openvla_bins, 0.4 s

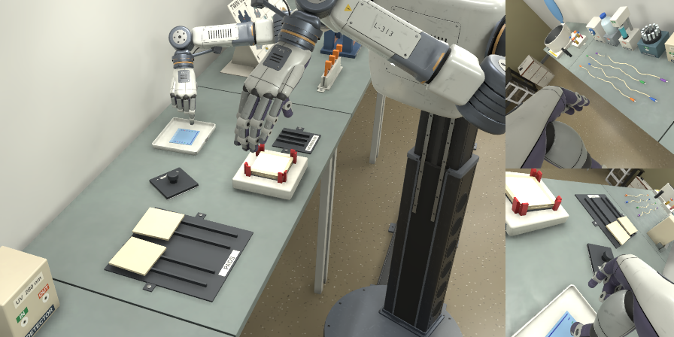R -182 -162 1849, 4 82 57, 5 57 -82, 36, tips 15 12 124, 15 82 125, 6 44 74, -10 40 66, -22 40 60. L 21 -71 1014, 1 81 58, 66 -44 60, 96, tips 15 12 123, 21 -106 124, 4 -106 125, -13 -107 122, -28 -104 102. Base. Camera 1051, -2 -81 -58

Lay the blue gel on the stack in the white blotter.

91 142 174 129 166 157 96 128 128 128 128 128 128 128 128 128 128 128 128 128 128 128 128 128 128 128 128 128 255 128 128 128 128 128 128 128 128 128 128 128 128 128 128 128 128 128 128
